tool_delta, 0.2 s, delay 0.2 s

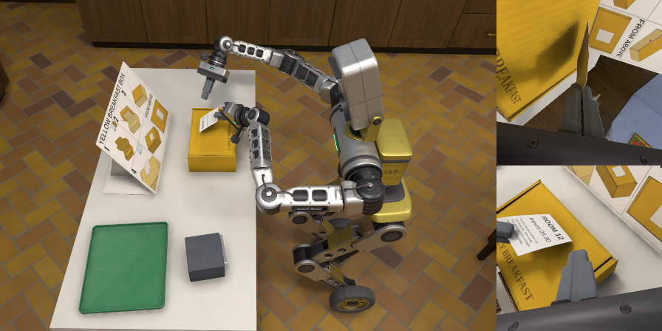R -147 1129 1283, -35 67 -66, -89 0 47, 0. L -92 1133 1181, -69 48 54, -58 -82 -1, 0. Base. Camera 1287, 1 77 64, 100 -2 0

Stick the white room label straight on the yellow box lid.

L504469506500500500499 B500500500
